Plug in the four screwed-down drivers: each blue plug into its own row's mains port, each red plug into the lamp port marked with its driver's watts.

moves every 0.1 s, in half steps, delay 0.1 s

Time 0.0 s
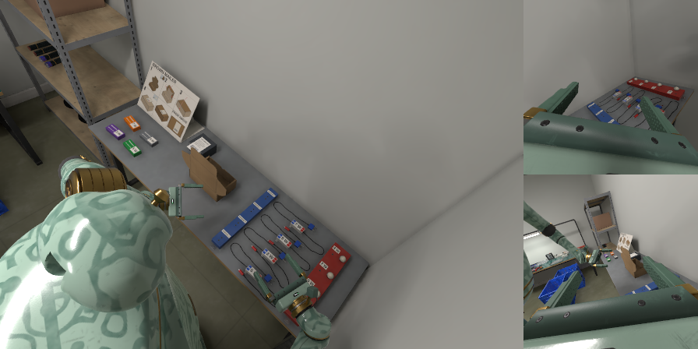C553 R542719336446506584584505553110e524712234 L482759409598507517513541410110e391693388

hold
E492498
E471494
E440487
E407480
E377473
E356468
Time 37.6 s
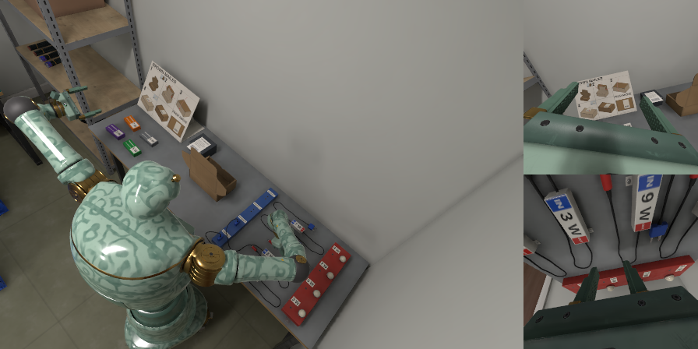C553 R586825389539586467565500576044e572744343 L352744523573507568560541431110e337689440

B532493500
B531494500
B529494500
B527494500
B524494500
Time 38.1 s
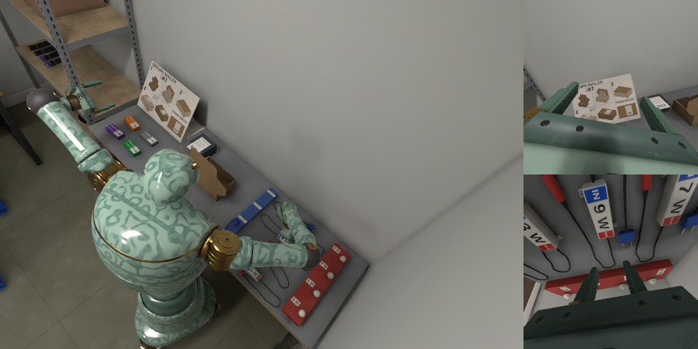C553 R596825401539586467565500576044e582744355 L363744535573507568560541431110e348689452

B521495500
B517496500
B513498500
B508499500
hold
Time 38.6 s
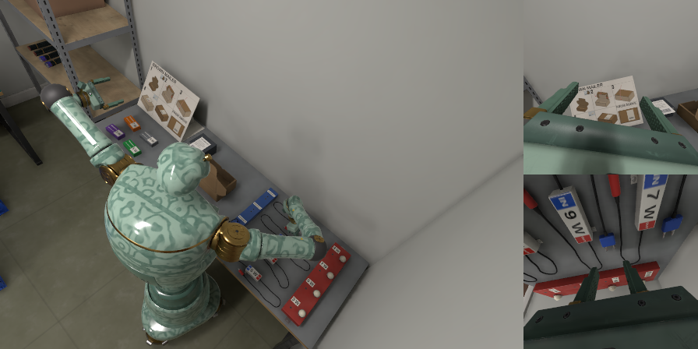C553 R602825407539586467565500576044e588744361 L369744541573507568560541431110e354689458

hold
hold
R500522498
R500546498e496512516
R498558498
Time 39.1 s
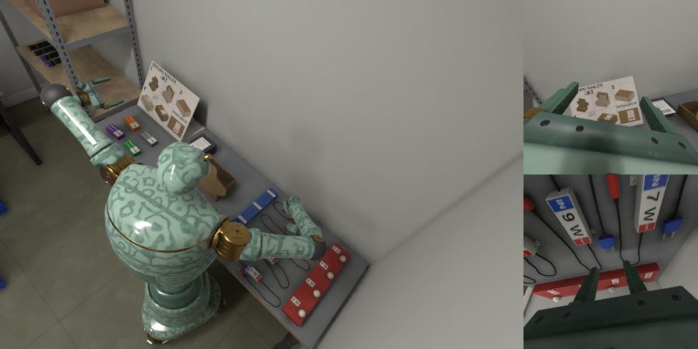C553 R602830407539586467565500576044e588745363 L369744541573507568560541431110e354689458

R498554500502500500500
R498548498
R500540498
R500528500
R500516500
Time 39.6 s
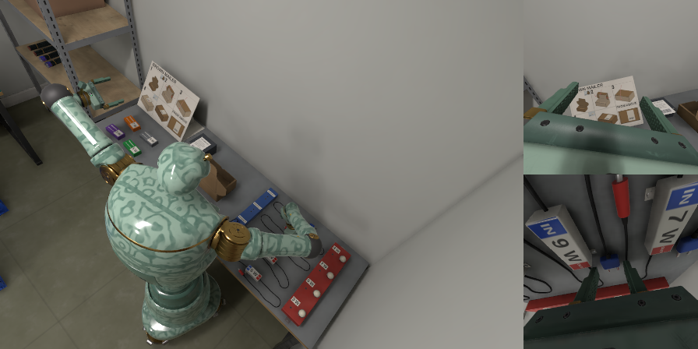C553 R602841407538586468565500576044e586751366 L369744541573507568560541431110e354689458

R500504500
hold
R500498500500498500460
R500500500500500500460
R500500498500500500469
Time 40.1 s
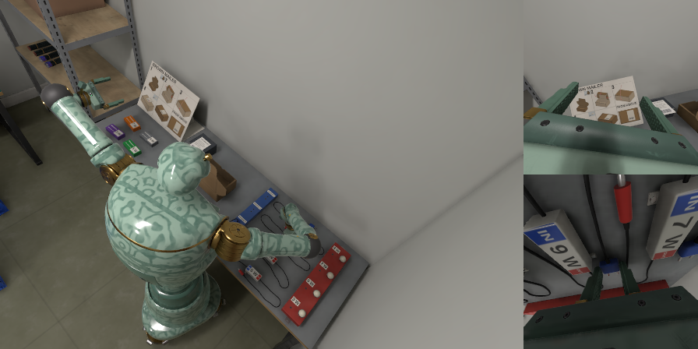C553 R602842407538586468564500576030e585752366 L369744541573507568560541431110e354689458

hold
hold
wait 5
R500470500505500507500
R498436502510500514500
R485414518517502521500
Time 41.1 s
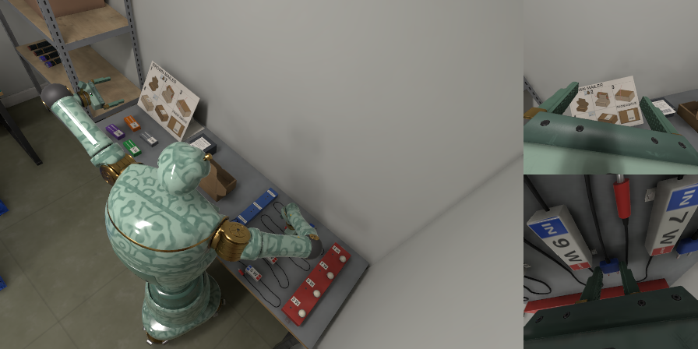C553 R602836407535589471564500577030e587748362 L369744541573507568560541431110e354689458

R471410532523502525500
R461414551524500528500
R453420562524500528500
R449426566524500528500
R447426565524502530500
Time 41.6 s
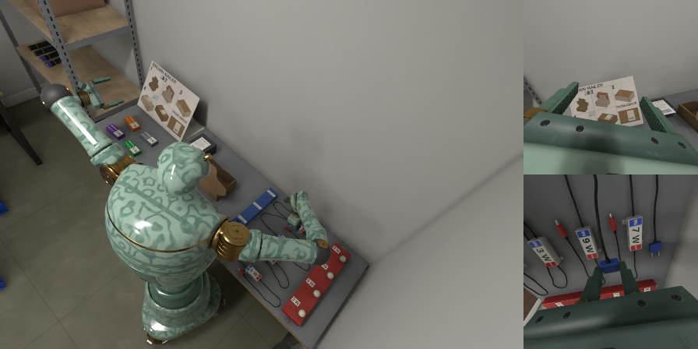C553 R592814420513599491565499576030e589739355 L369744541573507568560541431110e354689458

R447426563524502530500
R449426566526500530500
R447430565526500528500
R445432565526500528500
R439436564524500528500
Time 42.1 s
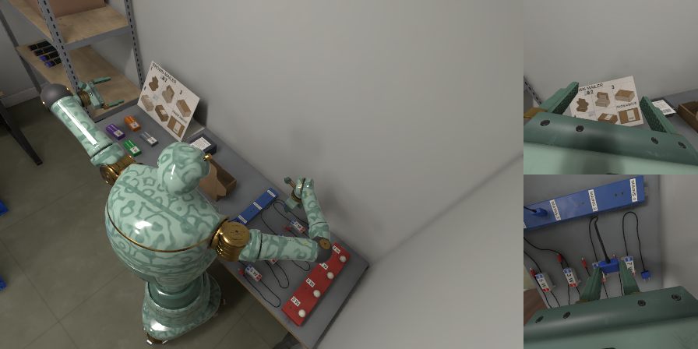C553 R577796436487598513566499576030e590737357 L369744541573507568560541431110e354689458

R435442564526500530500
R429452563526502530500
R423462562526502530500
R417468559526500528500
R418478555526500528500
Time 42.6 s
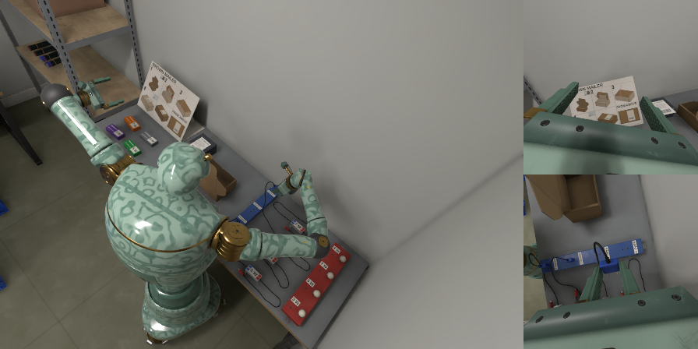C553 R558784452463587534566499575030e589740362 L369744541573507568560541431110e354689458

R424508540524500528500
R435544519524500530500
R458578494526502530500
R477598475526502528500
R487606466526500528500
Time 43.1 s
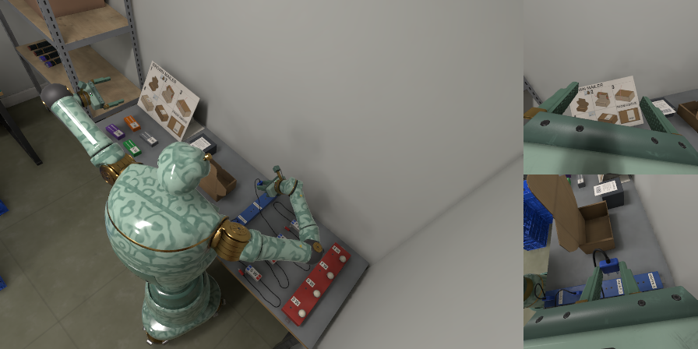C553 R544796456444565551567500574030e585754356 L369744541573507568560541431110e354689458

R487606466525500526500
R488606468516500518500
R490602470507500509500
R497582477
R504558484
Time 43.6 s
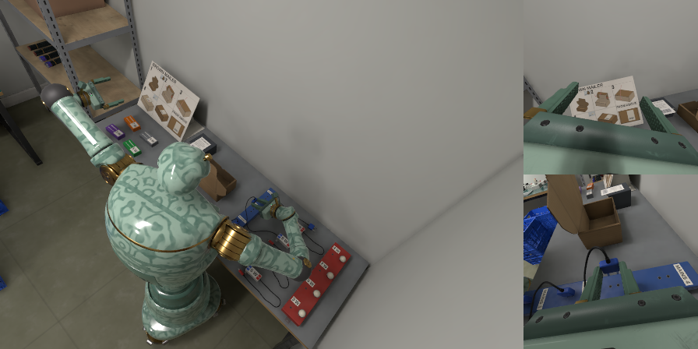C553 R542821449435550558567500574030e578769349 L369744541573507568560541431110e354689458

R505530491
R503508496500500500500
hold
hold
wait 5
R498506500500502500500
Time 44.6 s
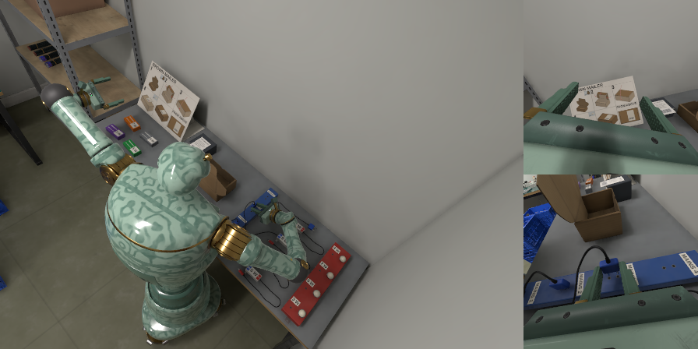C553 R543825448436550558567500574030e577770348 L369744541573507568560541431110e354689458

R496514497
R496518497500502500500
R500516500
R502514500
R500514498
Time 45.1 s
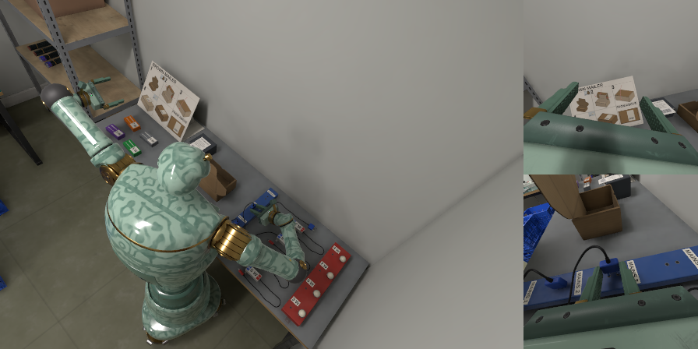C553 R542829447436550559568500574030e576772349 L369744541573507568560541431110e354689458

hold
R500506500
hold
hold
R500512500498500498500
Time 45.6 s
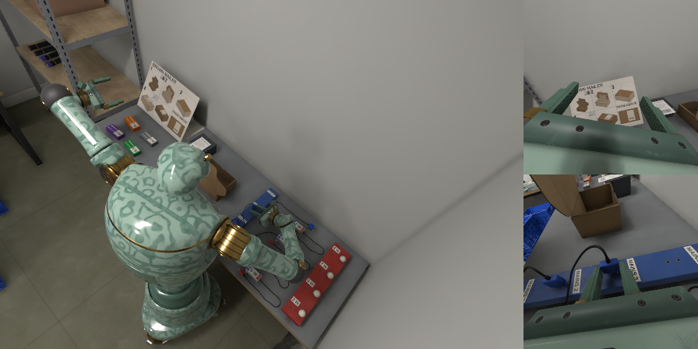C553 R543830447436550559568500574030e575773349 L368744541573507568560541431110e354689458

R500522502
R498528500498500498500
R498526500499500496500
R498534500497500495500
R498536502495500495500
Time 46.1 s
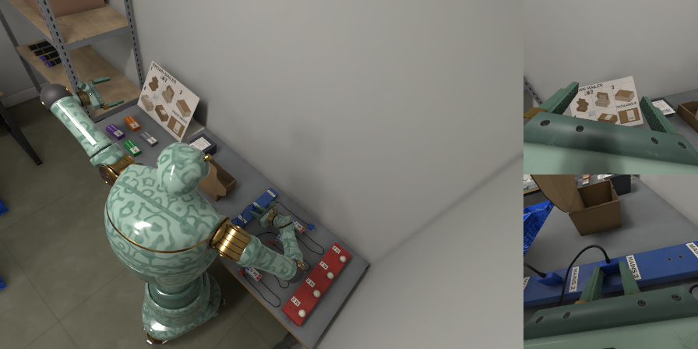C553 R543833447436550559568499574030e574774350 L368744540573507568560541431110e354689458

R498534500
hold
R498534500
hold
R498530500
R498518500495500495500
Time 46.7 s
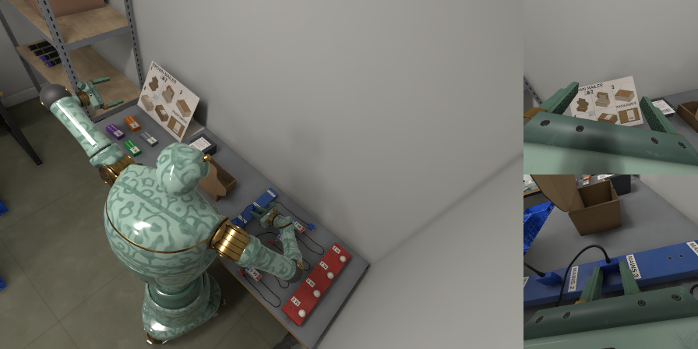C553 R543833447436549559568500574030e574775350 L368744540573507568560541431110e354689458

R498504500498500498513
R498500500
R498496502
hold
R503496496
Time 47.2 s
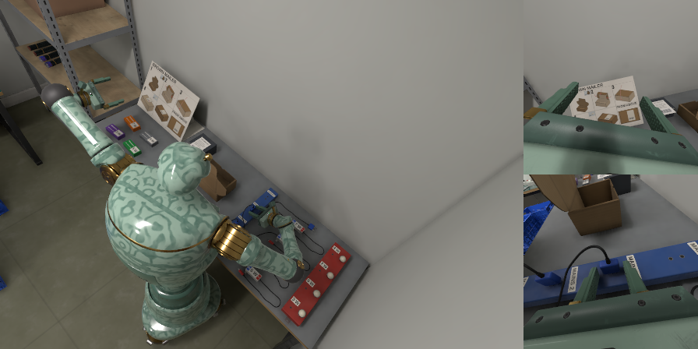C553 R542833447436550559568500574043e574774350 L368744541573507568560541431110e354689458

R516482486
R530466476498500498500
R541462469489500488500
R546466472481498477500
R553474479474498470500
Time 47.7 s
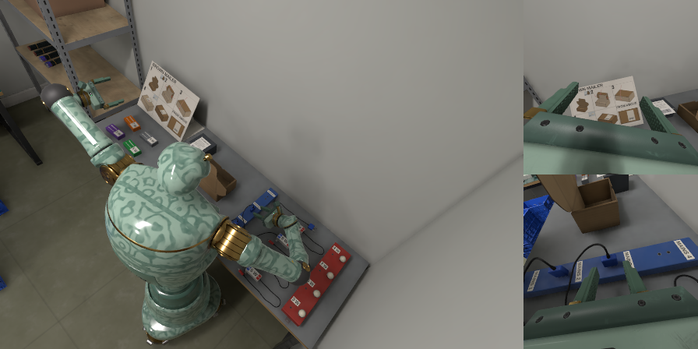C553 R550826442441559555567499574043e580765345 L369744541573507568560541431110e354689458

R560480486474498468500
R566482491474498468500
R568482491474498470500
R568482491474498470500
R568484491474498468500
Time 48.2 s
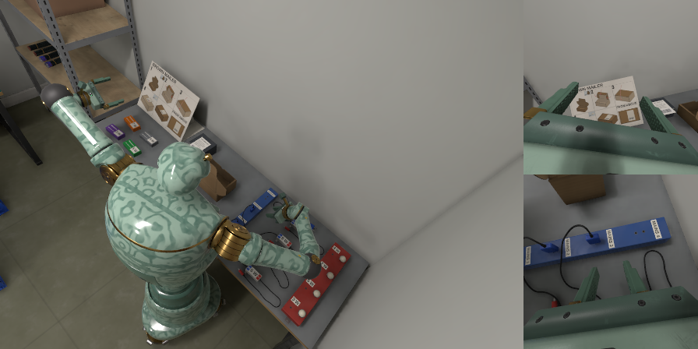C553 R567821439460584537565498576043e585754349 L369744541573507568560541431110e354689458

R568488491474498468500
R568492491474498468500
R570496491472498468500
R572500490472496470500
R570504489474496470500
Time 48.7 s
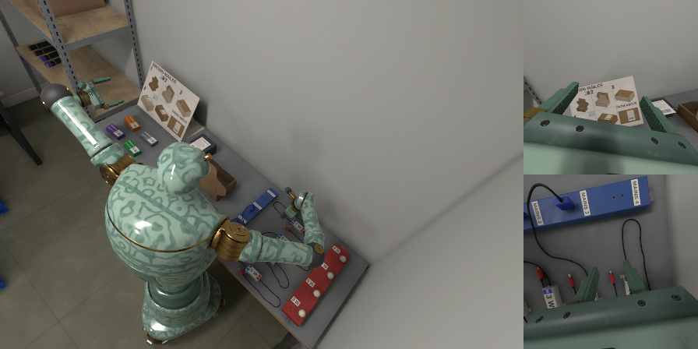C553 R585820437485598515563497578043e587748358 L369744541573507568560541431110e354689458

R570508489474498468500
R570514491474498468500
R568518491474496468500
R566520491474496468500
R566518491474496468500
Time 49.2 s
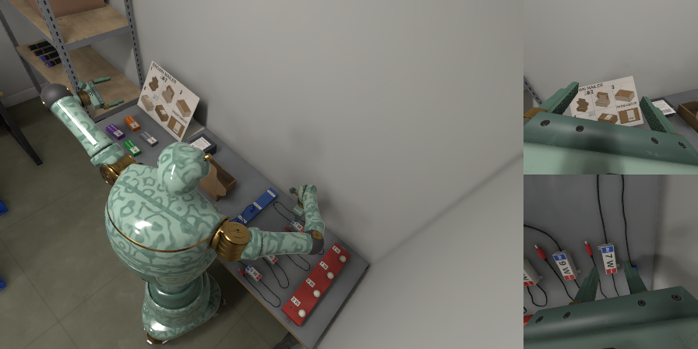C553 R603823435513599493561498580043e586747370 L369744541573507568560541431110e354689458

R568518491474498468500
R566518491474498470500
R566518491476496472500
R560518492477496475500
R537512495486498484500e483504538
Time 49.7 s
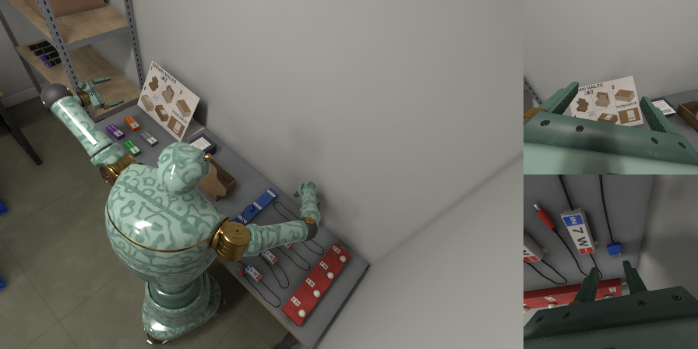C553 R621828433538588473559500581043e581749384 L369744541573507568560541431110e354689458

R512506498495498493500
hold
hold
hold
hold
R498502500
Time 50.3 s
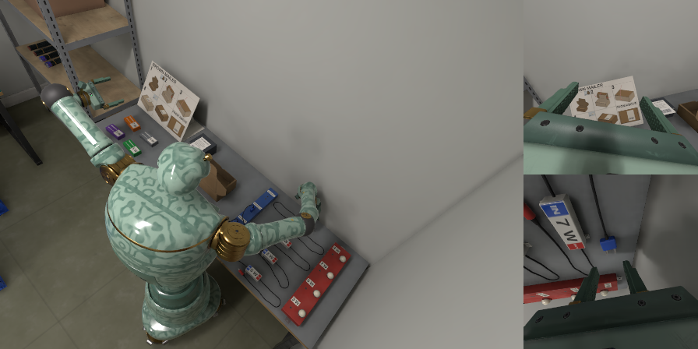C553 R623828432541587471558500581043e580748386 L369744541573507568560541431110e354689458

R498502500
R500502500
hold
hold
hold
R500530502
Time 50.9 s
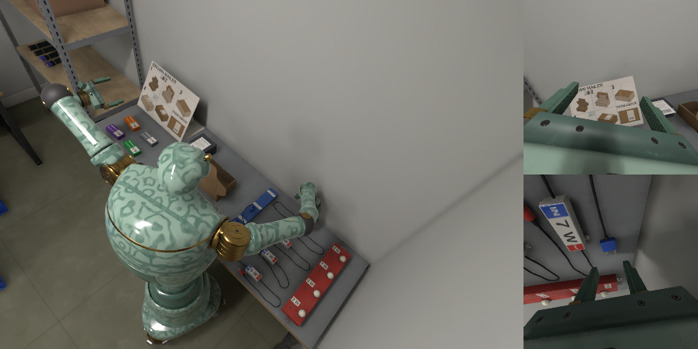C553 R623829433541587471558500581043e580749387 L369744541573507568560541431110e354689458

R499560504
R499564504
R500548502
R500528500
R500514500
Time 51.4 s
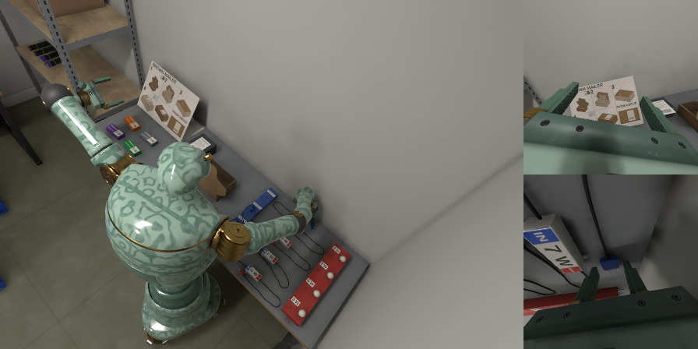C553 R623841433541587471558500581043e574757392 L369744541573507568560541431110e354689458

hold
R498502500
hold
R500500498500500502460
R500500498500500502460
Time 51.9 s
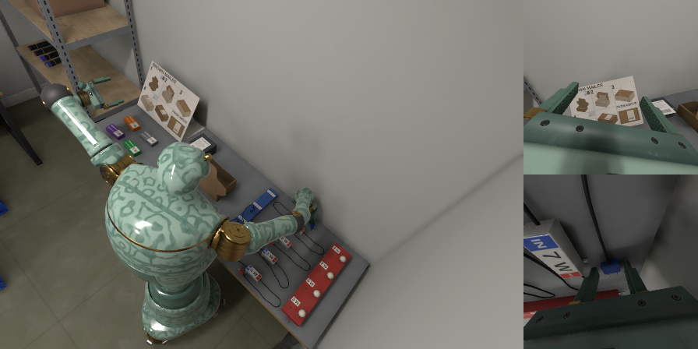C553 R622842433540587471558500581039e573758393 L369744541573507568560541431110e354689458

R500500500500500500461
hold
hold
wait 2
R500468500505500507500
R498434502512500514500
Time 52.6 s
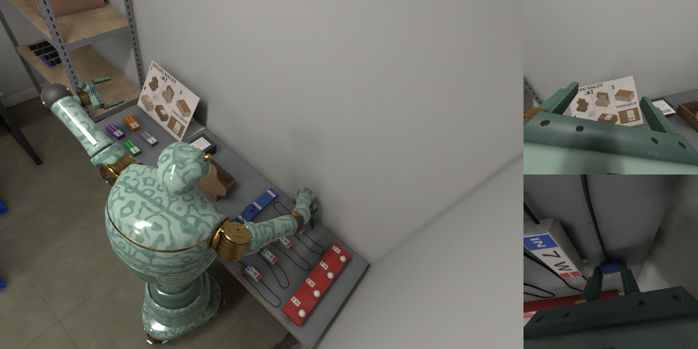C553 R622842433540587471558500581030e575756391 L369744541573507568560541431110e354689458

R486412512517502521500
R468408524521504525500
R454412540522504529500
R445418549524502532500
R440422552524502532500
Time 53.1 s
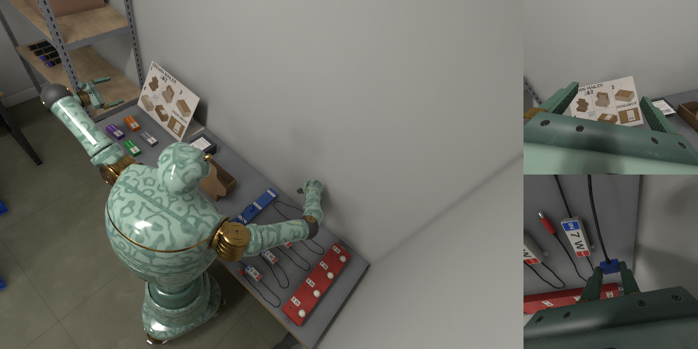C553 R615820440521597486560498580030e584743381 L369744541573507568560541431110e354689458

R440424552524502530500
R440424552524502530500
R440424552524502530500
R440426552524502530500
R438430554526502530500
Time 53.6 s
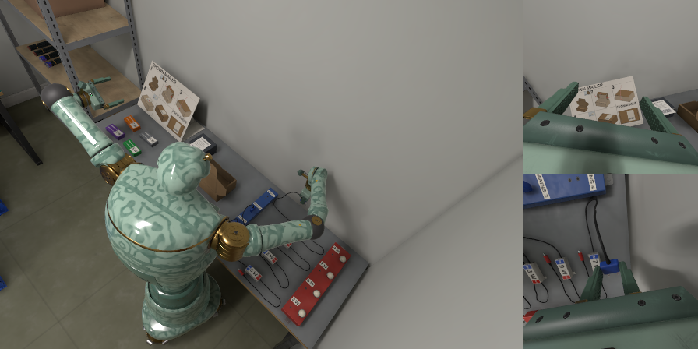C553 R600801453495600507561498579030e586737379 L369744541573507568560541431110e354689458

R434436556526502530500
R430442557524502530500
R427452559524502530500
R423460558524502530500
R421466560524502530500e488534514
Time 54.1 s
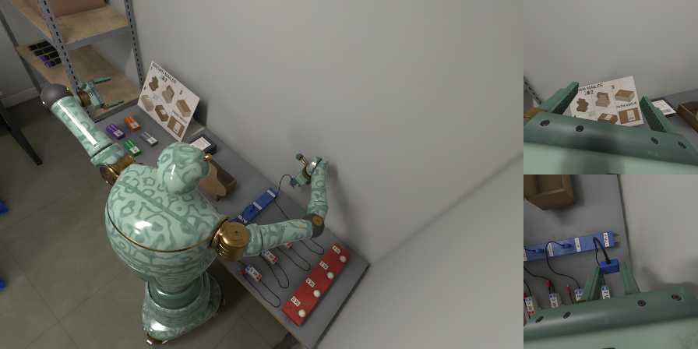C553 R582786467470591528564497577030e585739381 L369744541573507568560541431110e354689458

R421474558524502530500e486540514
R430508543524502530500
R440542524524502530500
R462576501524502530500
R480594483524502530500
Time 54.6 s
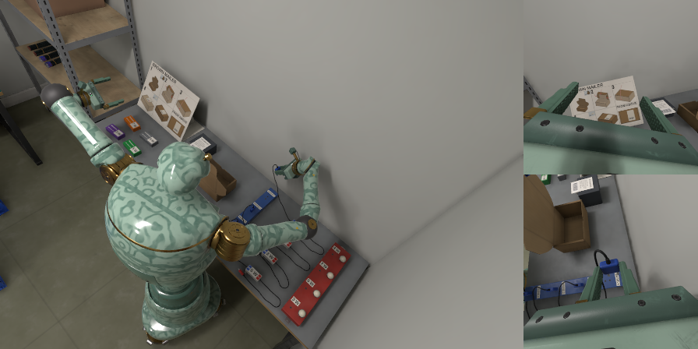C553 R564788478449573546565499576030e581753380 L369744541573507568560541431110e354689458

R490606472524504530500
R492608471524502528500
R492606473518502519500
R493600475509500509500
R499582480502500502500
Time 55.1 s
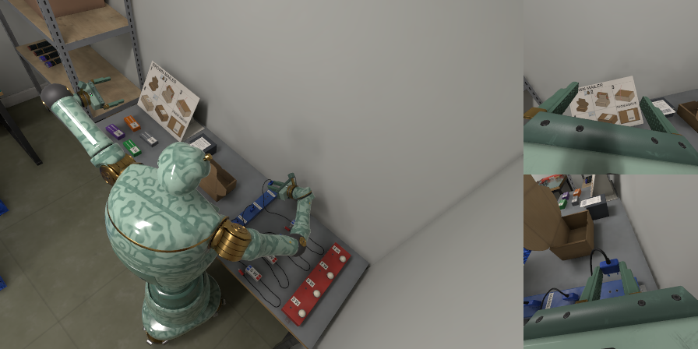C553 R561815472436550558567500574030e574772373 L369744541573507568560541431110e354689458

R504556486
R505528493
hold
hold
hold
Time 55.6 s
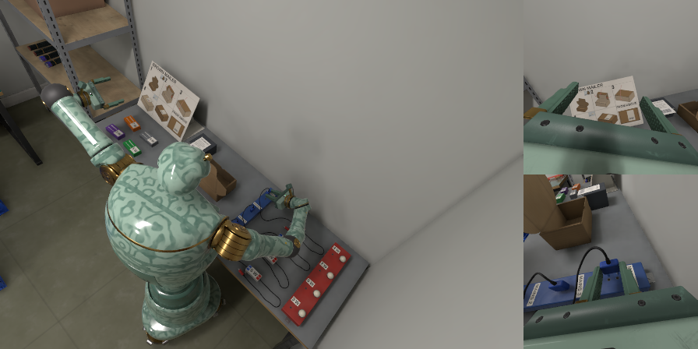C553 R562825470436550558567500574030e572774374 L369744541573507568560541431110e354689458

hold
hold
R502496500
hold
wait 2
R500504498
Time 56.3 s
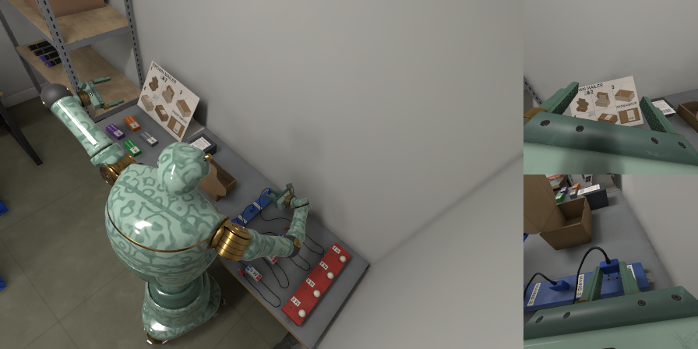C553 R562825470436550558567500574030e572774374 L369744541573507568560541431110e354689458

R499508496500500502500
R497512494
R497512494
R499514496
R498514498
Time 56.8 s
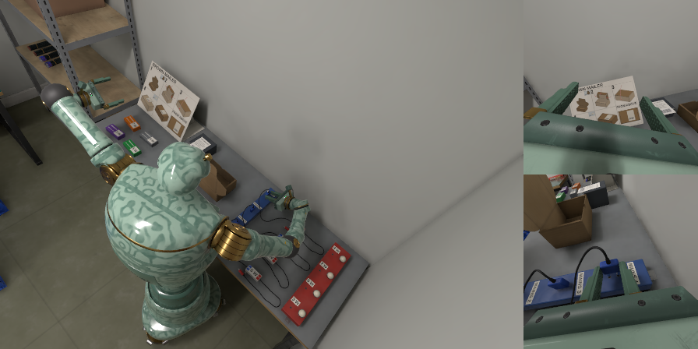C553 R562828469435549558567500574030e571775374 L369744541573507568560541431110e354689458

R498514500
R500514500
hold
hold
R500504500
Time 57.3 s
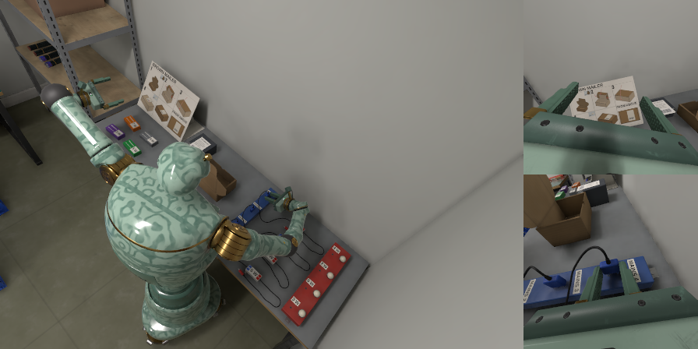C553 R562830469435549558567500574030e570776375 L369744541573507568560541431110e354689458

hold
R500506500
R500514500498500498500
R500522498496500497500
R500528500
R498530500497500495500
R498538498
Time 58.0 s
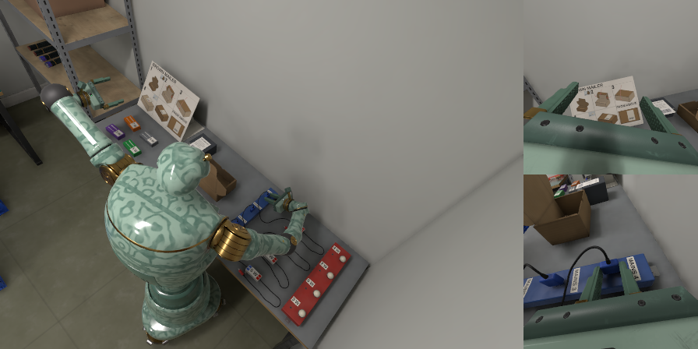C553 R562832469435549558567500574030e569776377 L368744540573507568560541431110e354689458

R498540498495500495500
R498540498493500493500
hold
hold
R498520498495500495500
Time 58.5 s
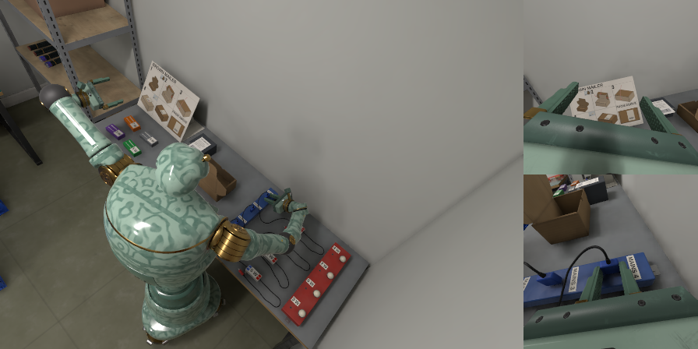C553 R562833469435548559567500574030e568776378 L368744540573507568560541431110e354689458

R500504498496500497513
R498502498
hold
R500496498
R504494499500500500500
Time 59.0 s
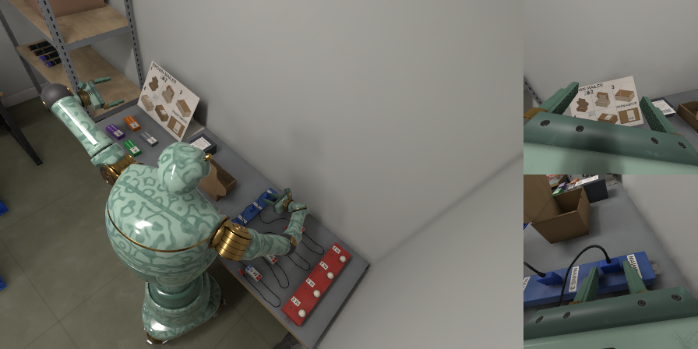C553 R562833469436550558567501574043e569777377 L368744541573507568560541431110e354689458

R516480488
R528464474
R532450460
R529446451
R522442444
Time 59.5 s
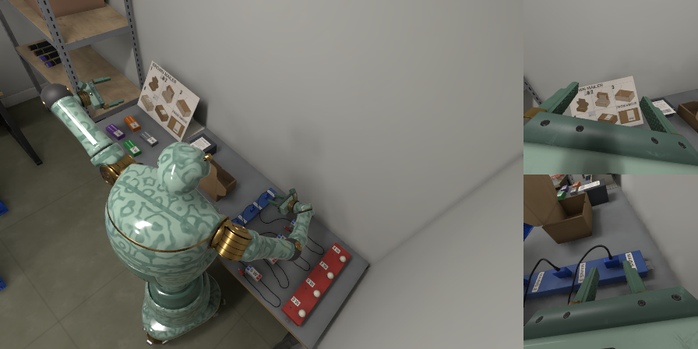C553 R568824461436550558567501574043e575772367 L369744541573507568560541431110e354689458

R514442439500500500477
R511440437
R508442439
R505462462
R500486486
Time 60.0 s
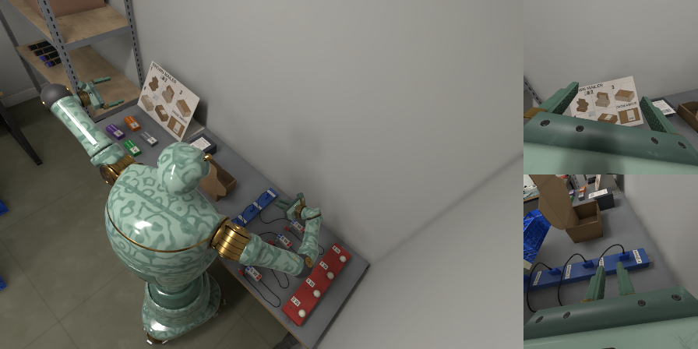C553 R571810447436550559568500574020e581764350 L369744541573507568560541431110e354689458

hold
hold
hold
hold
hold
R500496502502502502500
